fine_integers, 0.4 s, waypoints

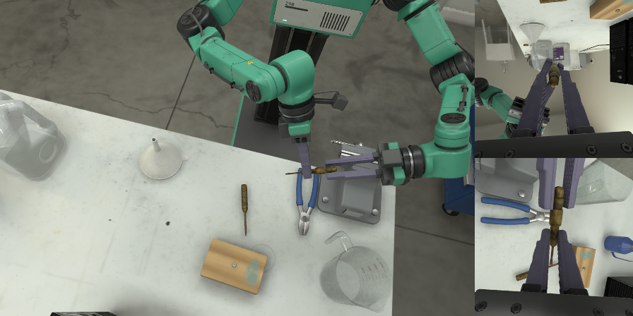R 574 24 184, 44 38 -81, 88 -2 47, 10. L 567 74 198, 16 -93 -34, 98 18 -2, 20. Camera 886 -117 836, -43 -2 -90, -19 98 7
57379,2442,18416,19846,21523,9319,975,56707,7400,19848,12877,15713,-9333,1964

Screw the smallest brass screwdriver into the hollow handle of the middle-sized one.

57368,2459,18454,19847,21522,9334,0,56663,7557,19877,5512,21747,-14375,1964
